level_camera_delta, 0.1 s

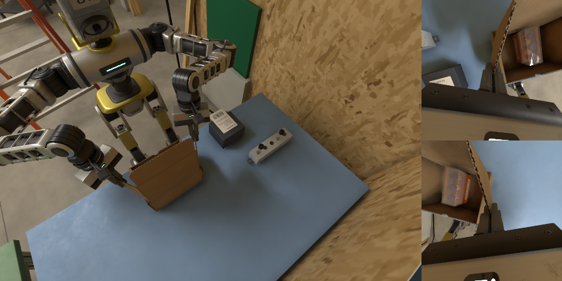R -278 602 204, 27 95 -15, -46 -1 -89, 2. L -58 602 363, 6 95 -30, -99 2 -15, 2. Base. Camera 1656, 0 86 50, 100 1 0

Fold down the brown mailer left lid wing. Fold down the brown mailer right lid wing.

R505503514498518497498 L485503499497482499498 B500500500
